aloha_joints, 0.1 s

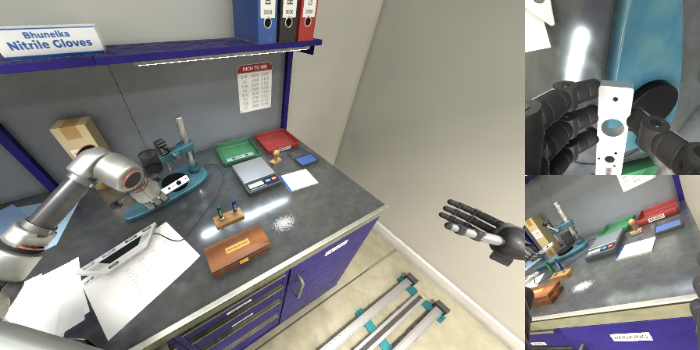R joints 9 31 26 81 -72 86 -144, 545 -421 196, 54 84 -7, 77 -52 -37, 126, tips 0 -75 145, 23 74 147, 0 74 147, -23 74 147. L joints 11 56 2 114 -138 94 68, 528 479 112, 45 21 -87, 50 75 44, 19, tips 0 20 144, 23 -17 147, 0 -17 147, -23 -17 147. Torso joints 785. Base. Camera 133 17 623, 74 15 -65, 19 -98 0
[0.201, 0.980, 0.037, 1.990, -2.404, 1.638, 1.191, 0.15, 0.000, 0.020, 0.144, 0.023, -0.017, 0.147, 0.000, -0.017, 0.147, -0.023, -0.017, 0.147, 0.156, 0.542, 0.461, 1.422, -1.248, 1.508, -2.521, 1.00, 0.000, -0.075, 0.145, 0.023, 0.074, 0.147, 0.000, 0.074, 0.147, -0.023, 0.074, 0.147, 0.785, 0.000, 0.000, 0.000]

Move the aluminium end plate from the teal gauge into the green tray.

[0.204, 0.979, 0.035, 1.989, -2.403, 1.639, 1.189, 0.03, 0.000, -0.008, 0.130, 0.023, -0.001, 0.141, 0.000, 0.001, 0.140, -0.023, -0.001, 0.140, 0.158, 0.543, 0.460, 1.419, -1.248, 1.509, -2.523, 1.00, 0.000, -0.075, 0.145, 0.023, 0.074, 0.147, 0.000, 0.074, 0.147, -0.023, 0.074, 0.147, 0.785, 0.001, 0.000, -0.001]
